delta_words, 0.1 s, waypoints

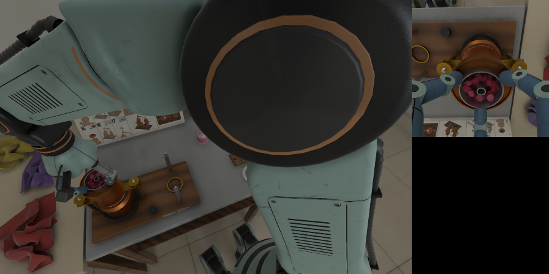R -273 420 205, -1 100 2, -98 -1 17, 54, tips 0 -34 147, 31 18 146, -31 18 147. Base. Camera 627, 0 78 63, 100 0 0

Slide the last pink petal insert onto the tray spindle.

R right 5 up 20 open 38t500478500i518510500m482510500
